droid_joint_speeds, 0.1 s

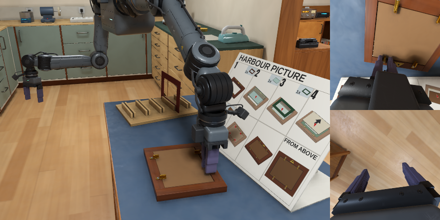R joints 4 -3 6 95 17 -95 123, 461 -269 735, 7 9 -99, 57 -82 -3, 94. L joints 146 80 126 43 -2 56 80, 107 898 891, 0 0 -100, -24 -97 0, 16. Torso joints 417. Base. Camera 495 1423 1319, -41 -82 -39, -89 45 0

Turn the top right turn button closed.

[-0.01, 0.00, 0.01, 0.01, 0.00, -0.01, -0.01, 0.00, 1.28, -0.66, -1.34, 1.09, 0.23, -0.71, 0.16, 0.40, -0.001, 0.000, 0.000, 0.00]
